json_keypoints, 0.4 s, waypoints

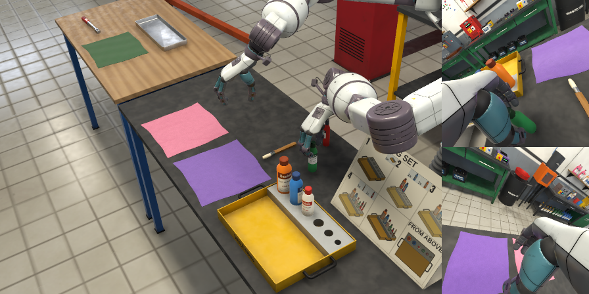R 830 -28 300, -5 -2 -100, 99 -9 -4, 69, tips 21 13 153, 30 102 155, 5 103 154. L 577 53 112, -1 0 -100, -73 -69 1, 49, tips 21 -23 153, 30 -92 155, 6 -92 155. Base. Camera 884 1461 1288, 1 -78 -63, -99 6 -9
{"right": {"points": [835.2, -25.5, 420.3, 785.4, -24.1, 302.4, 873.9, -32.1, 298.5], "thumb": [21.2, 13.4, 153.5], "index": [30.2, 102.4, 155.0], "middle": [5.2, 103.2, 154.5]}, "left": {"points": [578.5, 53.0, 231.9, 552.4, 29.1, 112.2, 602.4, 76.2, 111.6], "thumb": [21.3, -22.9, 153.1], "index": [29.6, -92.0, 154.8], "middle": [5.6, -91.9, 154.5]}, "base": [0.0, 0.0, 0.000]}

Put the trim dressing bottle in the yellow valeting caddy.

{"right": {"points": [835.0, -25.2, 420.2, 785.0, -23.8, 302.4, 873.8, -31.8, 298.4], "thumb": [21.3, 13.5, 153.5], "index": [30.2, 102.6, 155.0], "middle": [5.3, 102.7, 154.5]}, "left": {"points": [576.9, 52.8, 217.5, 556.3, 33.5, 97.7, 596.1, 70.8, 97.3], "thumb": [21.4, -29.1, 153.1], "index": [29.6, -81.9, 154.8], "middle": [5.6, -83.6, 154.5]}, "base": [0.0, -0.1, 0.000]}
